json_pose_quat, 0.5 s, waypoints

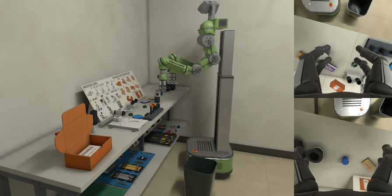R 388 -115 145, 0 0 -100, 0 100 0, 126, tips 18 -98 130, 18 98 132, -18 98 131, -18 -99 131. L 448 280 145, 0 0 -100, 0 100 0, 64, tips 19 40 146, 18 -40 147, -18 -40 147, -18 40 146. Base. Camera 238 2286 596, 17 -95 -25, -99 -17 -2
{"right": {"position": [0.388, -0.115, 0.145], "rotation": [0.002, 0.000, -1.000, 0.001], "gripper": 0.126, "thumb": [0.018, -0.098, 0.130], "index": [0.018, 0.098, 0.132], "middle": [-0.018, 0.098, 0.131], "ring": [-0.018, -0.099, 0.131]}, "left": {"position": [0.448, 0.280, 0.145], "rotation": [0.001, 0.002, -1.000, -0.002], "gripper": 0.064, "thumb": [0.019, 0.040, 0.146], "index": [0.018, -0.040, 0.147], "middle": [-0.018, -0.040, 0.147], "ring": [-0.018, 0.040, 0.146]}, "base": [0.000, 0.000, 0.000]}

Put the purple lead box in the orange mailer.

{"right": {"position": [0.387, -0.115, 0.146], "rotation": [0.001, 0.000, -1.000, 0.001]}, "left": {"position": [0.447, 0.280, 0.146], "rotation": [0.000, 0.002, -1.000, -0.002], "index": [0.018, -0.039, 0.147]}, "base": [0.042, 0.002, 0.001]}
